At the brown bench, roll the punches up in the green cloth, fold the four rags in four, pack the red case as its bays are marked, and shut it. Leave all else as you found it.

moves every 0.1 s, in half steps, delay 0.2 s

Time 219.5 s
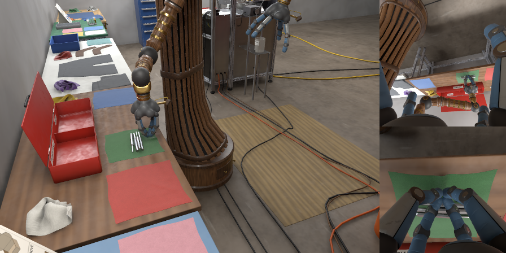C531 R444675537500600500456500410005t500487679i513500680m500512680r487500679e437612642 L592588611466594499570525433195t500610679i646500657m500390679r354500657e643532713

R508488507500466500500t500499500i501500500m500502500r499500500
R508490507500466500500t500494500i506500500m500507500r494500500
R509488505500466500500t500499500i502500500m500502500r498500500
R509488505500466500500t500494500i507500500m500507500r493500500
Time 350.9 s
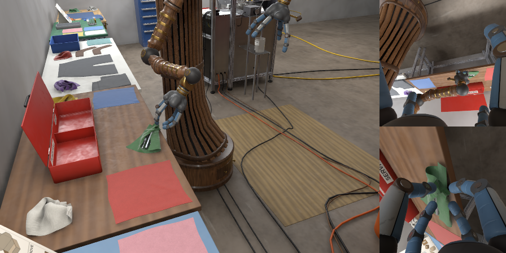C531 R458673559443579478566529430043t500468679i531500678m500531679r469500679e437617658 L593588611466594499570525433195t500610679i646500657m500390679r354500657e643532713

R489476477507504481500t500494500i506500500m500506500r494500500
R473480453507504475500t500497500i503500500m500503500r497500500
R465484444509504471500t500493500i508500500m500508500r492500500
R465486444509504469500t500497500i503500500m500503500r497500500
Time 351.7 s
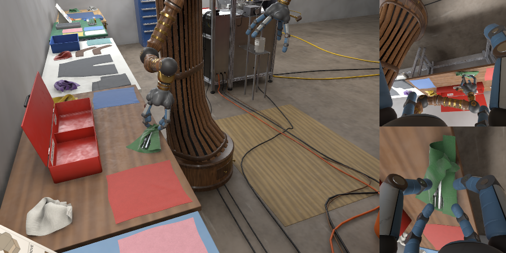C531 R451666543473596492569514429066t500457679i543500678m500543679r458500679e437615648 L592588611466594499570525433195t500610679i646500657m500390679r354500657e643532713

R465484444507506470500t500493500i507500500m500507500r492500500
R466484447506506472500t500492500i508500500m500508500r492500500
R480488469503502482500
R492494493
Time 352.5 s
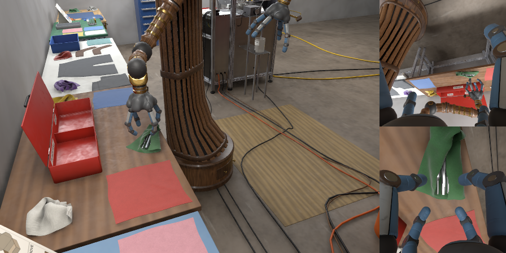C531 R443662527500600500568500426090t500445679i555500679m500555679r446500679e431603631 L593588611466594499570525433195t500610679i646500657m500390679r354500657e643532713

R496498509 B502498500
R495498513 B503497501
R494500515500502500500 B504495501
R494500517 B505494501
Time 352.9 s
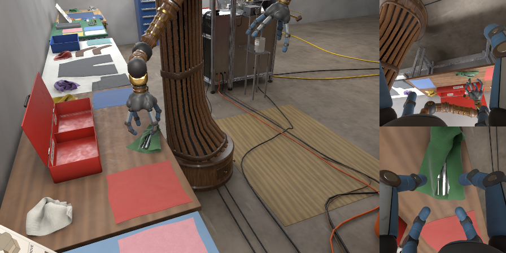C531 R443662528500600500568500426090t500445679i555500679m500555679r446500679e431604631 L593588611466594499570525433195t500610679i646500657m500390679r354500657e643532713

R490498522e504510512 B507493501
R490498526 B508492501
R489496528 B509491501
R489498530 B509491502
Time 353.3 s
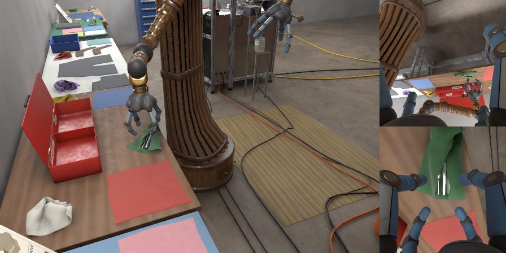C531 R443662528500600500567500426090t500445679i555500679m500555679r446500679e432605631 L594588607466594499570525433195t500610679i646500657m500390679r354500657e644532710

R488498532 B510490502
R487498534 B510489502
R485498535500502500500 B511489502
R485500535 B511489502
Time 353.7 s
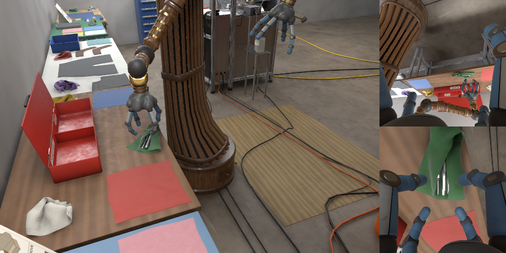C531 R443662528500600500568500426090t500445679i555500679m500555679r446500679e434608631 L596588602466594499570525433195t500610679i646500657m500390679r354500657e645532705

R487498536 B511488502
R487496536 B511488502
R485498535 B511489502
R487498534e508512520 B511489502
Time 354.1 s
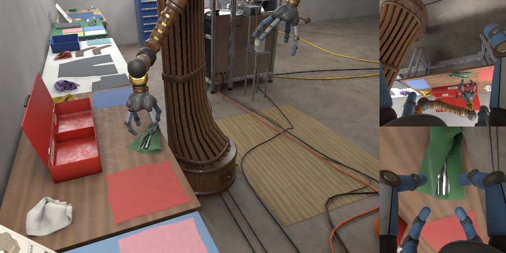C531 R443662528500600499567500426090t500445679i555500679m500555679r446500679e436611631 L598588596466594498571525434195t500610679i646500657m500390679r354500657e647532699

R487498534 B510489502
R489498530500502500500 B510490502
R488498527 B509491502
R490498526 B508492501
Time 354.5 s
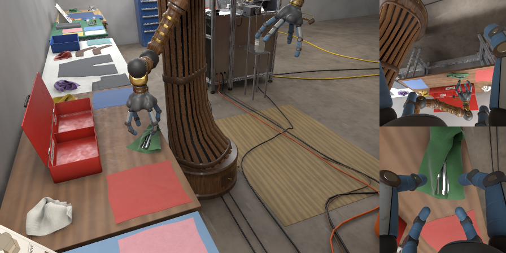C531 R443662528500600499568500426090t500445679i555500679m500555679r446500679e439614630 L601589590466594498571525434195t500610679i646500657m500390679r354500657e649533693

R491498524 B507493501
R490498522 B506494501
R494498517 B505495501
R498498512 B504496501
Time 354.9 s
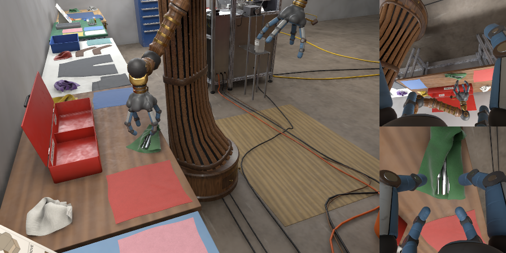C531 R443662528500600499568500426090t500445679i555500679m500555679r446500679e442615630 L603588586466594498571525435195t500610679i646500657m500390679r354500657e650532689

R498498510 B502497501
hold
R497498507 B501499500
R496498509 B502499500
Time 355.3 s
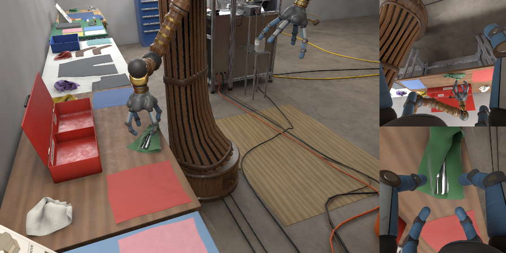C531 R443662527500600500568500426090t500445679i555500679m500555679r446500679e443616630 L604589584466594498572525435195t500610679i646500657m500390679r354500657e651532687

R496498511500502500500 B503498500
R496498511 B503496500
R494498515 B505494501
R490500520 B506494501
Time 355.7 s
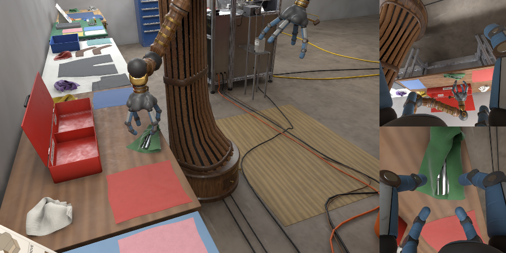C531 R443662528500600500567500426090t500445679i555500679m500555679r446500679e443616630 L604588583466594498572525435195t500610679i646500657m500390679r354500657e651532686

R489500524 B507493501
R492498527 B508492501
R491496529e511506515 B509491501
R489498530e511508517 B510490501
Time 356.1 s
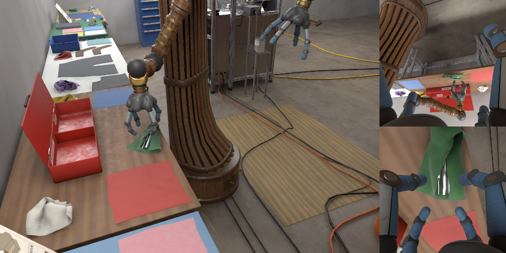C531 R442662528500600499567500426090t500445679i555500679m500555679r446500679e445617630 L605589579466594498572525435195t500610679i646500657m500390679r354500657e652533683

R488500532e508506518 B510489502
R486500533 B510489502
R486498533500502500500 B511489501
R487498536 B511488501
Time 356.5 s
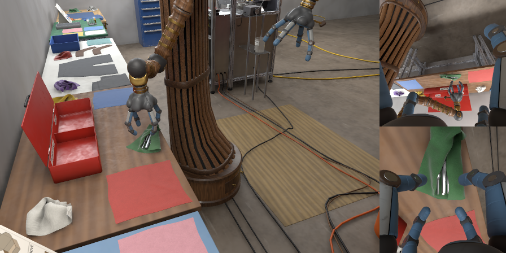C531 R443662528500600499568500426090t500445679i555500679m500555679r446500679e450619629 L607589574466594498572525435195t500610679i646500657m500390679r354500657e653533678

R489496536 B511488502
R487498536 B511489502
R485498535 B512489502
R487498534 B511489501
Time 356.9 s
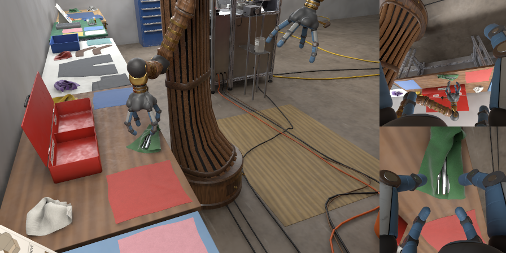C531 R443662528500600499567500426090t500445679i555500679m500555679r446500679e454621628 L610588567466594498572525436195t500610679i646500657m500390679r354500657e655532672

R488498532503502499500 B510489501
R488500532 B510490501
R489498530 B510490502
R490498526 B508491501
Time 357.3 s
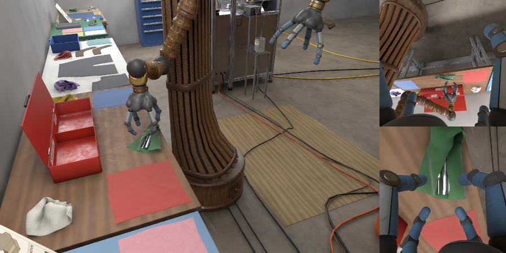C531 R442662528500600500567500426090t500445679i555500679m500555679r446500679e457621627 L612589561466594497573525436195t500610679i646500657m500390679r354500657e657532666

R491498524 B507492501
R492498522e511504511 B507493501
R493498519e510504508 B506494501
R497498514 B504496501
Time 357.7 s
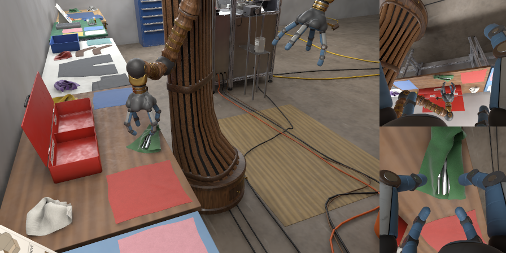C531 R442662527500600500567500426090t500445679i555500679m500555679r446500679e460622626 L614588556466594497573525436195t500610679i646500657m500390679r354500657e659532661

R495498513 B503497501
R496498511 B502498500
hold
hold
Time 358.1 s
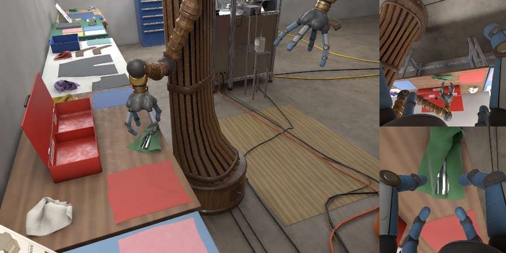C531 R443662527500600500568500426090t500445679i555500679m500555679r446500679e463622625 L615589554466594497573525436195t500610679i646500657m500390679r354500657e660532659

hold
R508500495507510503500e482492480
R516504487516520508500e462484460
R517506483520524510500e434466454
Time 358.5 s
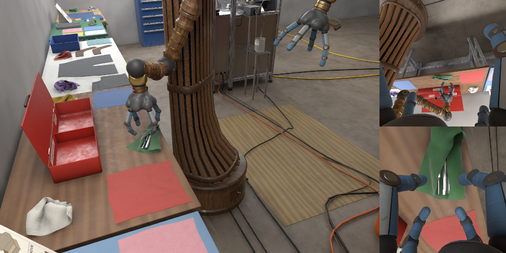C531 R442662528500600501567501426090t500445679i555500679m500555679r446500679e463622625 L615588554466594497573525436195t500610679i646500657m500390679r354500657e660532658

R516506485520524510500e411448452
R516504485521524508500e409438447
R516504485519522507500e421440436
R516502485519522507500e436442431
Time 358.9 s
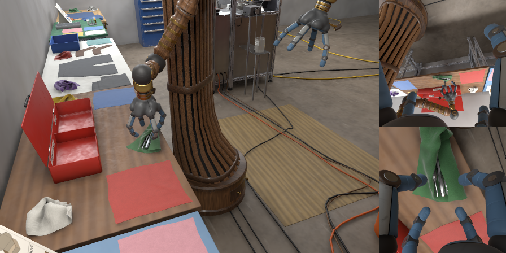C531 R446664524494598517552518416090t500445679i555500679m500555679r446500679e449615616 L615589554466594497573525436195t500610679i646500657m500390679r354500657e660532658

R516504485519524507500e448446427
R516504485519524507500e460450425
R516504485519524507500e472454426
R516504485519524507500e481458425
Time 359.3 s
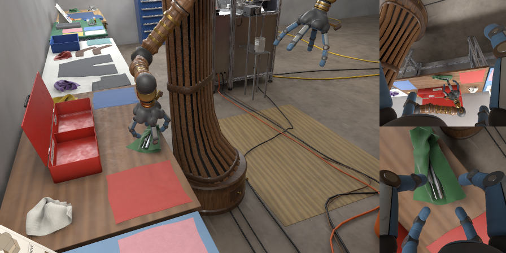C531 R450665521492594533535534412090t500445679i555500679m500555679r446500679e435602602 L615588554466594497573525436195t500610679i646500657m500390679r354500657e660532658

R516504487518524509500e489462426
R514504486518522509500e498466427
R514506486517522506500e504470431
R509512493509514504500e504480455
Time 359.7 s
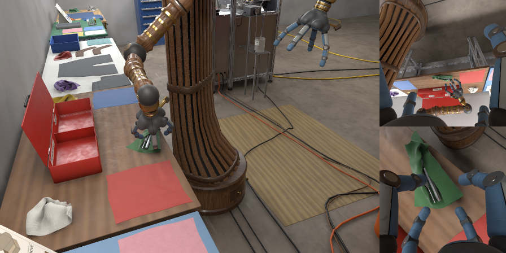C531 R453666518493588546518547413090t500445679i555500679m500555679r446500679e430593586 L615589554466594497573525436195t500610679i646500657m500390679r354500657e660532658

R501518503e500488478
R499520508
R499520508
R500520506
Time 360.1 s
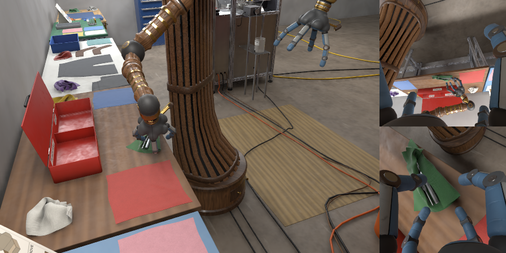C531 R455669516495584554507555417090t500445679i555500679m500555679r446500679e430588576 L615589554466594497573525436195t500610679i646500657m500390679r354500657e660532659

R498520506500500500500
R499512508
R500502513
R498498516
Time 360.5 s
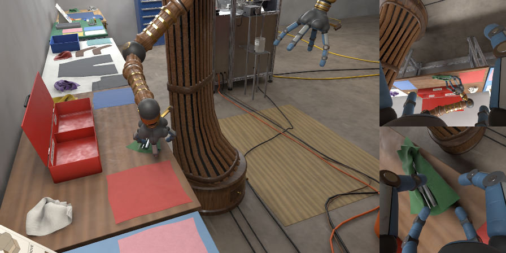C531 R455674517495584554507555417090t500445679i555500679m500555679r446500679e431590577 L615588554466594497573525436195t500610679i646500657m500390679r354500657e660532659

R497498518
R497498518
R497498518
R498498516
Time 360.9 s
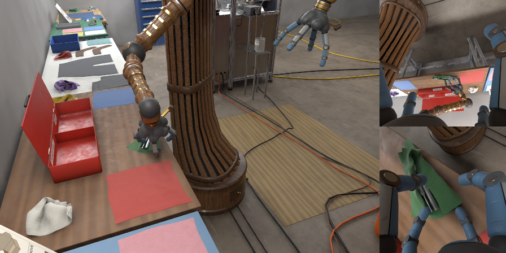C531 R455674520495584554507554416090t500445679i555500679m500555679r446500679e430590579 L615588554466594497573525436195t500610679i646500657m500390679r354500657e660532659

R498498516
R498498516e492494504
R498498516e487488500
R496498516e487484500
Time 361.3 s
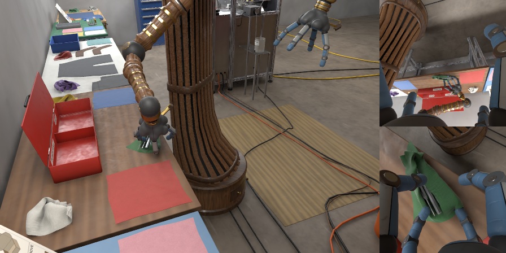C531 R455674523495584554507554416090t500445679i555500679m500555679r446500679e430591583 L615589554466594497573525436195t500610679i646500657m500390679r354500657e660532659

R498498516e489484500
R498498512
hold
hold
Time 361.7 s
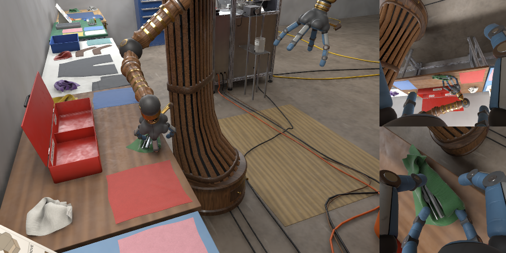C531 R454674526495584554507554416090t500445679i555500679m500555679r446500679e426588584 L615588554466594497573525436195t500610679i646500657m500390679r354500657e660532658

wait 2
R500492504
R499486508
R499486508
R501486509
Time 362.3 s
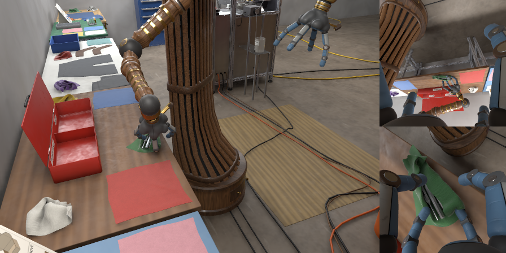C531 R455674526495584554507554416090t500445679i555500679m500555679r446500679e426587584 L615589554466594497573525436195t500610679i646500657m500390679r354500657e660532658

R501486509
R499486508
R503484510
R507480511
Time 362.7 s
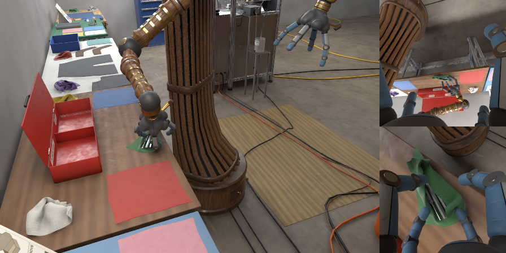C531 R455671528495584554507554416090t500445679i555500679m500555679r446500679e425587586 L615588554466594497573525436195t500610679i646500657m500390679r354500657e660532659

R508480512
R508480512
R508482514
R508482514
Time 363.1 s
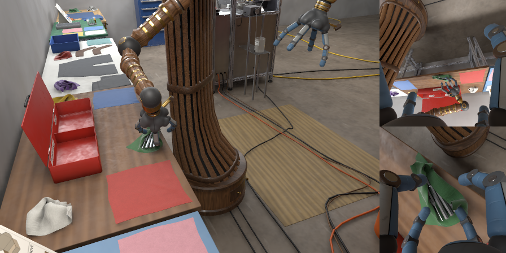C531 R456667529495584554507554416090t500445679i555500679m500555679r446500679e424586588 L615588554466594497573525436195t500610679i646500657m500390679r354500657e660532658

hold
hold
hold
hold
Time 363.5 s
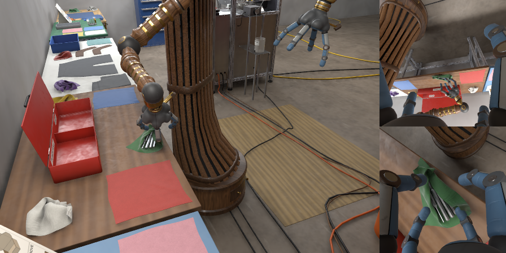C531 R458664531495584554507554416090t500445679i555500679m500555679r446500679e423586589 L615588554466594497573525436195t500610679i646500657m500390679r354500657e660532658

hold
R501498503
hold
hold
hold
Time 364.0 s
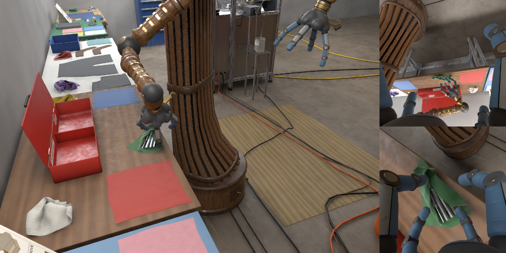C531 R458664531495584554507554416090t500445679i555500679m500555679r446500679e423586589 L615588554466594497573525436195t500610679i646500657m500390679r354500657e660532658

R504506508
R510512514
R513514518
R513512518
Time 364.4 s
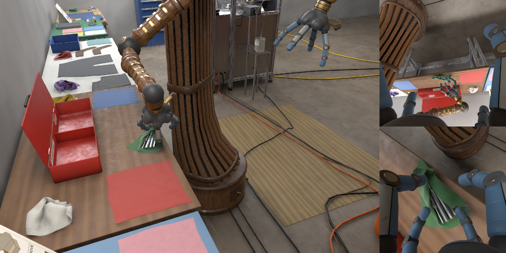C531 R459665532495584554507554416090t500445679i555500679m500555679r446500679e424586589 L615588554466594497573525436195t500610679i646500657m500390679r354500657e660532658

R511512517496496499500
R511512517494490498500
R509510516492488499500
R509510516492490499500
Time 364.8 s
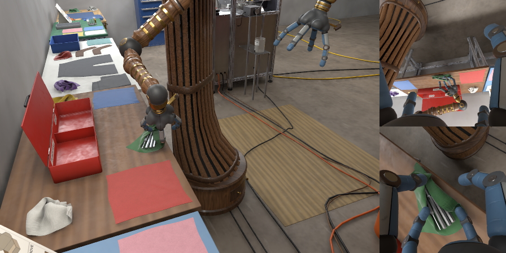C531 R461668535494585553509553416090t500445679i555500679m500555679r446500679e424588592 L615588554466594497573525436195t500610679i646500657m500390679r354500657e660532658

R509512516492490499500
R509512516492490499500
R511508515
R514504514
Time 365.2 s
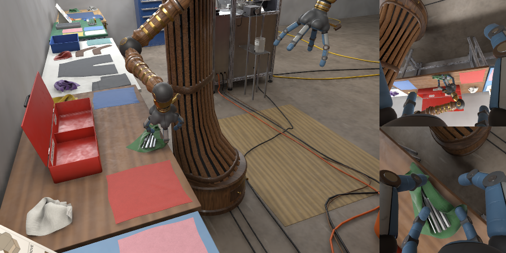C531 R463671538490588547517548414090t500445679i555500679m500555679r446500679e424589596 L615588554466594497573525436195t500610679i646500657m500390679r354500657e660532658

R514502514
R512502513
R512504513
R512502513
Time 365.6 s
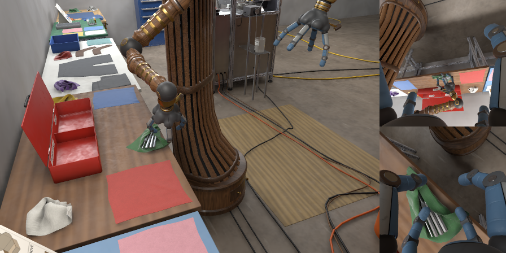C531 R466673541490588546518547413090t500445679i555500679m500555679r446500679e424589598 L615588554466594497573525436195t500610679i646500657m500390679r354500657e660532658

R507500509
hold
hold
R496484492
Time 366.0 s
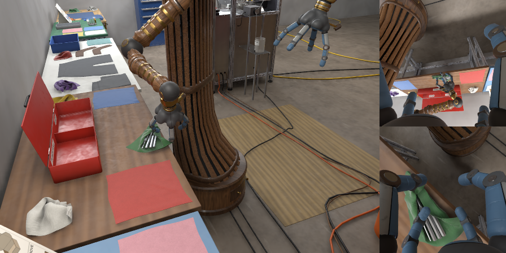C531 R468673542490588546518547413090t500445679i555500679m500555679r446500679e425591599 L615588554466594497573525436195t500610679i646500657m500390679r354500657e660532658

R491470484
R488464481
R485466482502502501500
R479480482505510510500
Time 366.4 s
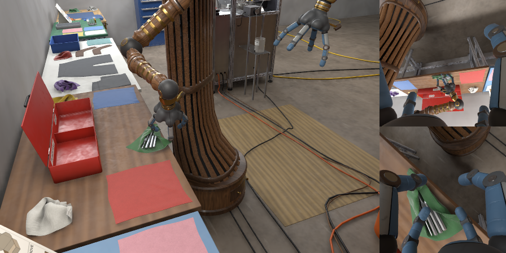C531 R467669540490588546518547413090t500445679i555500679m500555679r446500679e424590598 L615588554466594497573525436195t500610679i646500657m500390679r354500657e660532658

R468494482508518520500e504492455
R465502480511522523500e499480444
R464502482511522523500e496470441
R476508491505514515500e499482463
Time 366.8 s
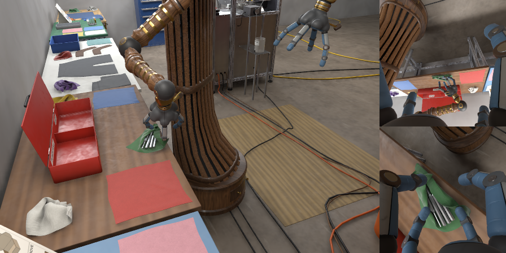C531 R462666535486585551505552415090t500445679i555500679m500555679r446500679e424588592 L615589554466594497573525436195t500610679i646500657m500390679r354500657e660532658

R490516503e502498488
R496520509
R496520511
R496522509
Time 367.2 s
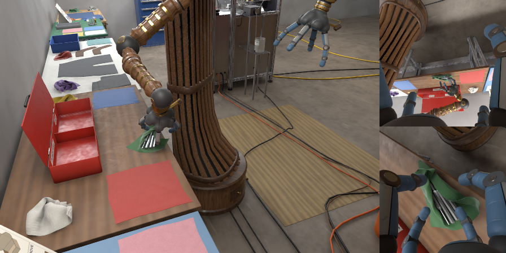C531 R458668533484582556493555417090t500445679i555500679m500555679r446500679e423584585 L615589554466594497573525436195t500610679i646500657m500390679r354500657e660532658

R497520507
R497512514
R498504523
R500498528
